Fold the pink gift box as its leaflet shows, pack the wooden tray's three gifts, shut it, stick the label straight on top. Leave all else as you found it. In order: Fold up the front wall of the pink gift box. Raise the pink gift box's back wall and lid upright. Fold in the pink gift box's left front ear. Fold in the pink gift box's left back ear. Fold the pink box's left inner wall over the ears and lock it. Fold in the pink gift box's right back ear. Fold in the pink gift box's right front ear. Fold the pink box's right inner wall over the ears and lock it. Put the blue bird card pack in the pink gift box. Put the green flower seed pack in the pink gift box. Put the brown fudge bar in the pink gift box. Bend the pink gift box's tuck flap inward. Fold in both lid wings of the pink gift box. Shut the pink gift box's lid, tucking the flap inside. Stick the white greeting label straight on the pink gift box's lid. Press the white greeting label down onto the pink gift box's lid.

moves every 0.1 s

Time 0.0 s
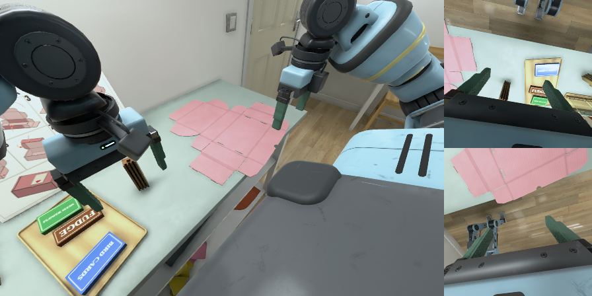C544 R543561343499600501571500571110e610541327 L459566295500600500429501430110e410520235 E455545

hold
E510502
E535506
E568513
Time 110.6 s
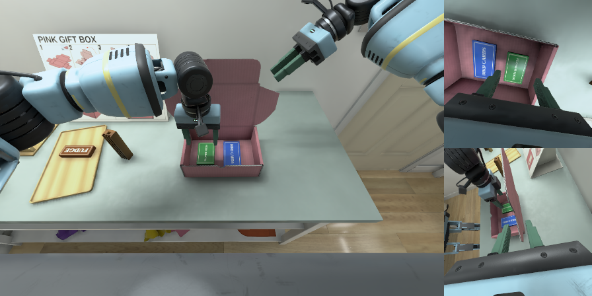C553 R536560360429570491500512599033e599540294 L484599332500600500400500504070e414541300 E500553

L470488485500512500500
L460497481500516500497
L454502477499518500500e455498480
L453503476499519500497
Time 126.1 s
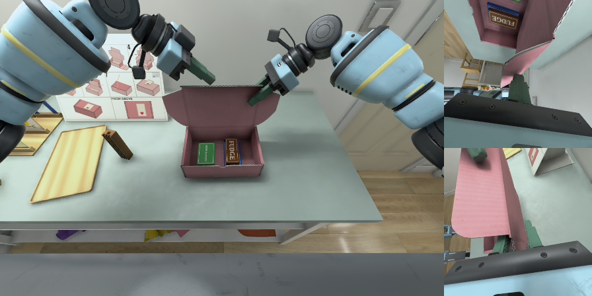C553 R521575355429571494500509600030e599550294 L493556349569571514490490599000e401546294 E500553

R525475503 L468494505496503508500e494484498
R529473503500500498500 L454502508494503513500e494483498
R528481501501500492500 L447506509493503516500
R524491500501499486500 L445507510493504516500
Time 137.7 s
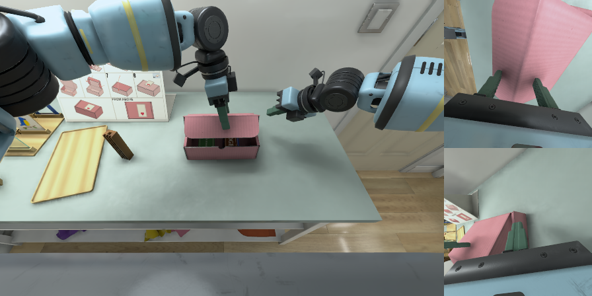C553 R539592361451572549586550511000e618532282 L503583340521597486501514599066e430523301 E500553

R488505515486493507500e484527515
R486504516487492508500e479528516 L500499501
R483510516486492509500e471528520
R482512517486492508500
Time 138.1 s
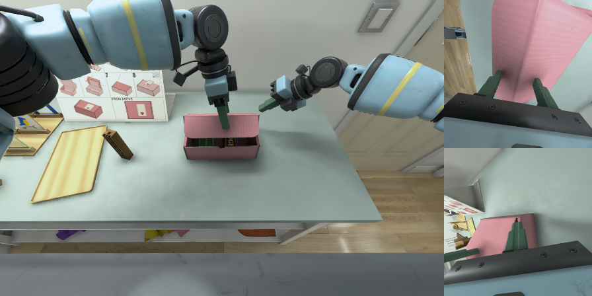C553 R533595368438574527578562509000e608544289 L503582340521597486501514599066e430523301 E500553

R482510517487493508500
R485508513490495506500 L500500500501500500500
R489508509494497504500 L500501500502499500500
R491507507495497503500 L500502500502499500500
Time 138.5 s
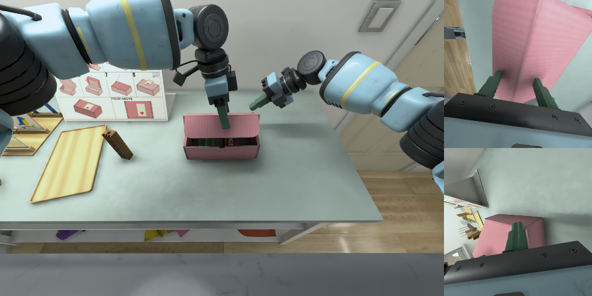C553 R527598373430570510571570505000e593551296 L503582340521597487501513599066e429523301 E500553

R491508507495497502500 L500502499502500500500
R490507508495498502500 L500502500503500500500
R490507508495498503500 L500502500503499500500
R489509505495498503500 L500502500503499500500
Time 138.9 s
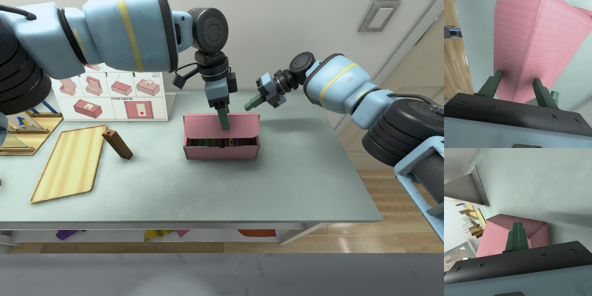C553 R523601376427568502568573502000e577554300 L503583340521597491500509600066e428522301 E500553

R483516502 L500503500506499500500
R478523498499499501500e452509500 L500505499508499501496
R481521495e479510498 L500506500510498501500
R486514493e515509497 L500506501512497501496
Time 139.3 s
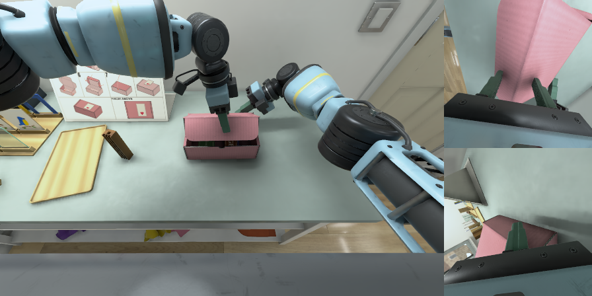C553 R514610375425566498566575502000e561557301 L503585340520598502498498600062e426520300 E500553

R495507494500501499500 L500507502516497502500e495484495
L500509502520496503494e499480494
L499509503523495503500
L499510503523496503493
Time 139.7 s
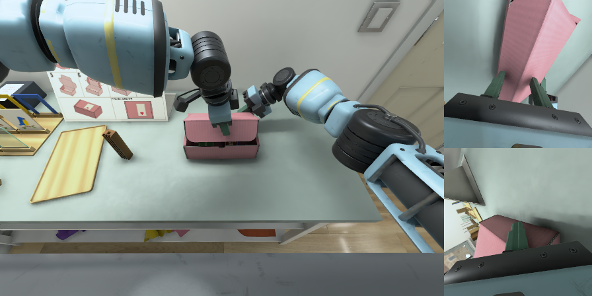C553 R513611374426567499567574501000e568559301 L503588340516594530493471595053e425513298 E500553

R500500501 L500510503522497503500
L500511502520497504495
L500510501516497504500
L500510500512498504500e518499501
